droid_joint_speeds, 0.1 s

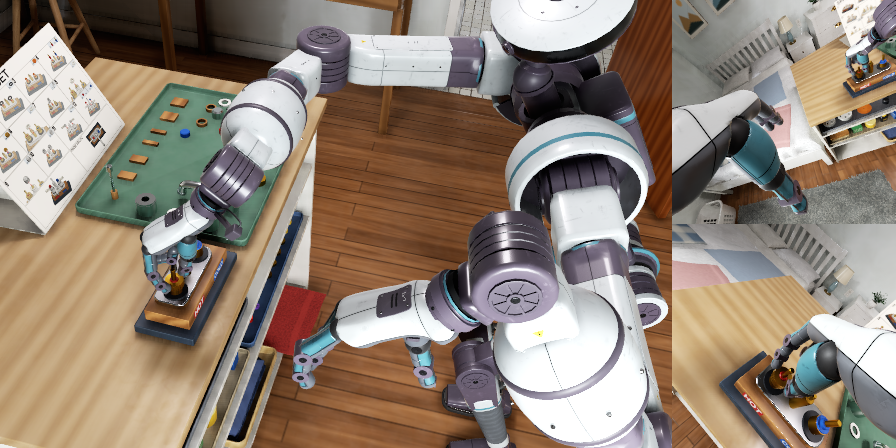R joints 123 -2 -89 77 55 -78 71, 796 308 945, 0 -1 -100, 98 19 0, 0, tips 2 44 153, 40 74 154, 9 55 87. L joints 15 78 72 104 87 -108 3, 451 679 1229, 1 0 -100, -100 0 -1, 119, tips 21 14 152, 30 -130 154, 6 -130 154. Torso joints 352. Camera 505 1171 1927, 0 -73 -68, -100 -6 6

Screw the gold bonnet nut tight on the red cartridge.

[0.00, 0.00, 0.00, 0.00, 0.00, 0.00, 0.00, 1.00, 0.010, -0.007, -0.007, -0.012, 0.008, -0.004, 0.000, 0.000, 0.000, 0.00, 0.00, 0.00, 0.00, 0.00, 0.00, 0.00, 0.00, 0.000, 0.000, 0.000, 0.000, 0.000, 0.000, 0.000, 0.000, 0.000, 0.000]
